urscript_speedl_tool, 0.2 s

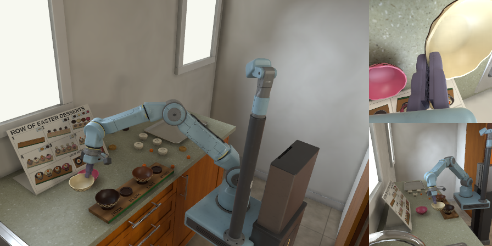R -350 757 1011, -14 92 -36, -32 -39 -86, 2. Base. Camera 884, 3 43 90, 100 -7 0

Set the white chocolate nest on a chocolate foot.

speedl(in_tool([0.164, -0.078, -0.082, -0.01, 0.25, -0.61]), a=5)
rq_move(255)
set_base([0.000, 0.000, 0.00])
